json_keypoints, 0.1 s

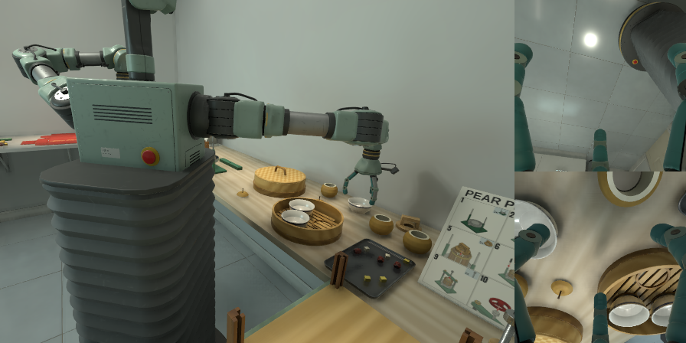R 347 -689 128, 1 0 -100, -70 71 -1, 114, tips 0 -65 147, 56 33 147, -56 33 147. L 368 300 353, 1 0 -100, 0 -100 0, 142, tips 0 82 147, 71 -41 147, -71 -41 147. Base. Camera -612 -393 490, 94 13 -30, 15 -99 5
{"right": {"points": [345.6, -689.1, 248.1, 393.9, -736.7, 128.5, 299.6, -641.3, 127.7], "thumb": [0.0, -65.4, 146.7], "index": [56.3, 32.7, 146.8], "middle": [-55.9, 32.5, 147.1]}, "left": {"points": [367.3, 300.6, 473.2, 368.3, 219.3, 353.4, 368.1, 381.4, 353.1], "thumb": [0.0, 82.0, 146.6], "index": [71.1, -41.0, 146.5], "middle": [-71.1, -41.1, 146.5]}, "base": [0.0, 0.0, 0.000]}

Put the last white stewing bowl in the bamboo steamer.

{"right": {"points": [352.1, -689.8, 245.0, 399.8, -737.3, 125.1, 305.0, -641.7, 125.0], "thumb": [0.0, -65.5, 146.6], "index": [56.6, 33.0, 146.8], "middle": [-56.2, 32.8, 147.0]}, "left": {"points": [374.9, 299.2, 471.0, 374.9, 218.1, 351.0, 374.8, 380.2, 351.0]}, "base": [35.5, -10.6, 0.002]}
